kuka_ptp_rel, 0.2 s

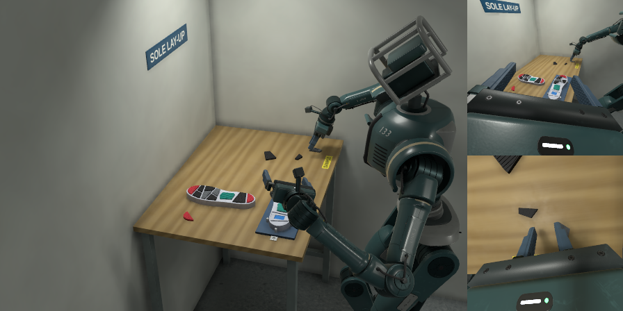R joints 96 119 -118 116 -109 48 13, 284 -544 51, 40 -7 -91, -18 -98 0, 36. L joints 23 46 5 109 -55 75 -65, 427 207 341, 18 -98 -7, -94 -15 -31, 110. Torso joints 411. Base. Camera 484 1578 1179, 6 -87 -49, -100 -5 -4

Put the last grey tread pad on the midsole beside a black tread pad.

R: PTP_REL {A1 0.45, A2 0.46, A3 -0.37, A4 -2.91, A5 0.14, A6 -0.15, A7 1.33}
L: PTP_REL {A1 0.06, A2 0.03, A3 0.01, A4 0.04, A5 0.02, A6 -0.02, A7 0.08}
